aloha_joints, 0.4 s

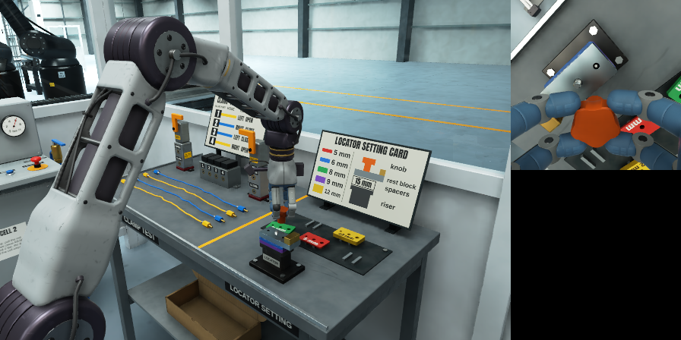R joints -7 28 93 0 60 -42, 856 65 143, -2 0 -100, 66 75 -1, 19, tips 18 -19 131, 18 16 131, -18 14 130, -18 -15 130. Torso joints 398. Base. Camera 195 -536 588, 65 68 -34, 71 -70 -3
[-0.114, 0.489, 1.623, 0.001, 1.045, -0.741, 0.15, 0.018, -0.019, 0.131, 0.018, 0.016, 0.131, -0.018, 0.014, 0.130, -0.018, -0.015, 0.130, 0.398, 0.000, 0.000, 0.000]

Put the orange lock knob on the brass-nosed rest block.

[-0.116, 0.468, 1.659, -0.008, 1.026, -1.501, 0.03, 0.018, -0.016, 0.130, 0.018, 0.012, 0.129, -0.018, 0.013, 0.129, -0.018, -0.013, 0.129, 0.398, 0.000, 0.000, 0.000]
